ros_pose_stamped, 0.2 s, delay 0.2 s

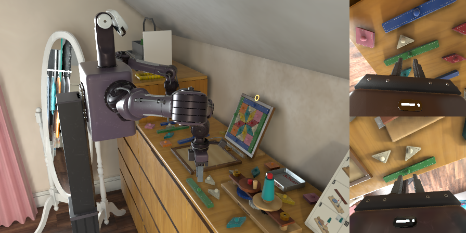R 333 -269 1109, -1 0 -100, -30 -95 1, 28. L 458 380 1101, 0 0 -100, 90 -44 0, 28. Base. Camera -130 -1228 1759, 33 88 -35, 93 -36 -2
right_pose: {position: {x: 0.3329, y: -0.2687, z: 1.1088}, orientation: {x: 0.988, y: -0.152, z: -0.003, w: 0.002}}
right_gripper: {position: 0.0277}
left_pose: {position: {x: 0.4578, y: 0.3799, z: 1.1012}, orientation: {x: -0.850, y: -0.527, z: 0.002, w: 0.001}}
left_gripper: {position: 0.0282}
base: {forward: 0.0000, left: 0.0000, turn_left: 0.000}

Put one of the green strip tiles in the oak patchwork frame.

right_pose: {position: {x: 0.3323, y: -0.2688, z: 1.0770}, orientation: {x: 0.988, y: -0.152, z: -0.001, w: 0.001}}
left_pose: {position: {x: 0.4658, y: 0.3794, z: 1.0765}, orientation: {x: -0.854, y: -0.520, z: -0.002, w: -0.001}}
base: {forward: 0.0000, left: 0.0001, turn_left: 0.000}
